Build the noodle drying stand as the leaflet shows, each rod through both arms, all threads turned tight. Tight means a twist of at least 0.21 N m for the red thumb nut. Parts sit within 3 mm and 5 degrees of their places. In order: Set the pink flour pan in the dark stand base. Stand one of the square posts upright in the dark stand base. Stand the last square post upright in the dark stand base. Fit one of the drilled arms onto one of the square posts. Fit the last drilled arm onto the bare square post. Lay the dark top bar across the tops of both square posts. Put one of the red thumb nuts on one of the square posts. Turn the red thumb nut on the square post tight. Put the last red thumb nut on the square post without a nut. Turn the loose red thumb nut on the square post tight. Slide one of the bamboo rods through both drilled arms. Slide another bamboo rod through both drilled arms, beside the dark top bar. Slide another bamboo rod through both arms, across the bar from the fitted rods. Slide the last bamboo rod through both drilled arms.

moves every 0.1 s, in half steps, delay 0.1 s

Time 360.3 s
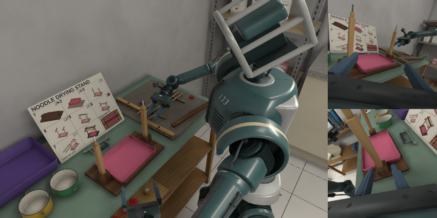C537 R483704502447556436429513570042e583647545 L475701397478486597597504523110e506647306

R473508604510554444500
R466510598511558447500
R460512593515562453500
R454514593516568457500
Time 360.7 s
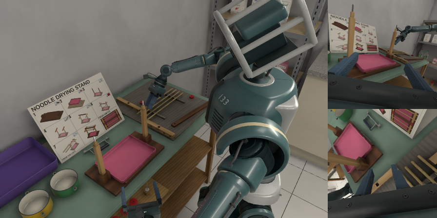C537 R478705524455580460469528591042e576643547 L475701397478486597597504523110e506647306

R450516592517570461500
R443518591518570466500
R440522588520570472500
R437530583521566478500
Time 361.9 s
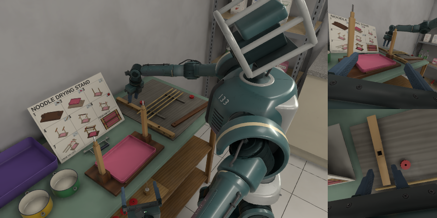C537 R455718559482597516562498578042e537653531 L475701397478486597597504523110e506647306

R496520501
R493536504
R491546506
R491542506
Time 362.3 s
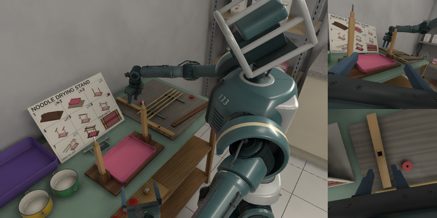C537 R454722559482597516562498578042e535655530 L475701397478486597597504523110e506647306

R491536504
R493528504
R495520503
R499514502
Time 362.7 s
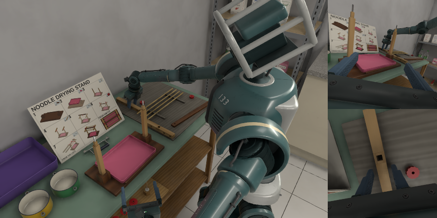C537 R452729560482597516562498578042e529656524 L475701397478486597597504523110e506647306

hold
R500502500
hold
R500502500500500500460
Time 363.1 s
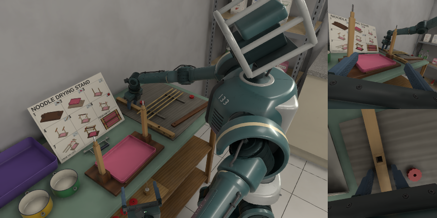C537 R452731561482597516562498578042e528656523 L475701397478486597597504523110e506647306

R500500500500500500460
R500500500500500500464
hold
hold
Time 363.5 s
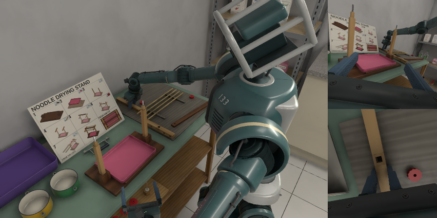C537 R452731561482597516562498578024e528656523 L475701397478486597597504523110e506647306

hold
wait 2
R499468498
R499432498498500501500
R501398496492500502500e530468544
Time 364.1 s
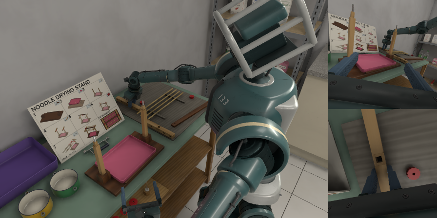C537 R452727560482597516562498578023e529656524 L475701397478486597597504523110e506647306

R504382491485498504500e533460545
R508376481481498505500e531460541
R511378472480498503500
R512380458478498504500
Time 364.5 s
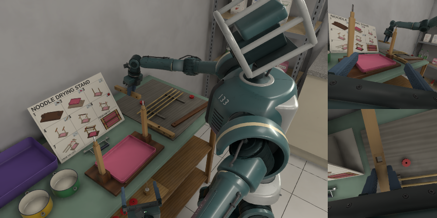C537 R453704558480598506562508578023e536649533 L475701397478486597597504523110e506647306

R513386445478498504500
R512396427479498506500
R510406413479498506500
R509420399480496503500
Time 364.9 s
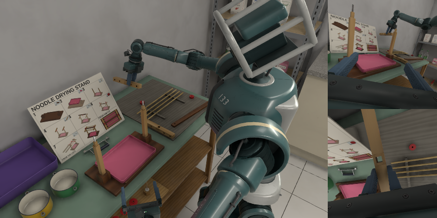C537 R455681545476597491560522577023e541644538 L475701397478486597597504523110e506647306

R502434390484496502500
R498446383486498502500e488498495
R495454379488500503500
R491462378
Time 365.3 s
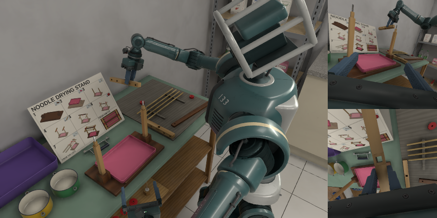C537 R456668522475595481559531575023e540643538 L475701397478486597597504523110e506647306

R489470379496498501500
R485476380500498500500
R485480380502498499500
R483482378506498498500
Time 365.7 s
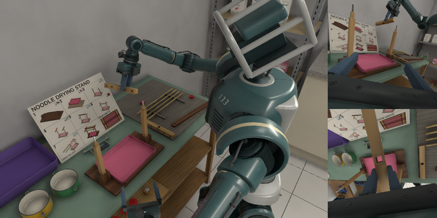C537 R453661497474594479558532575023e532644533 L475701397478486597597504523110e506647306

R481486381508500500500
R477488382510500499500e433474443
R477492382512500499500e434462439
R477492382516498498500e434456428
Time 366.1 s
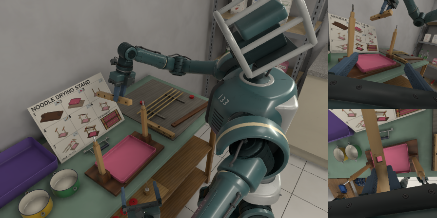C537 R450659472475596486558527577023e519642521 L475701397478486597597504523110e506647306

R475496382516498498500e436452420
R474496385518500497500
R472498385518500497500
R472500383520500497500
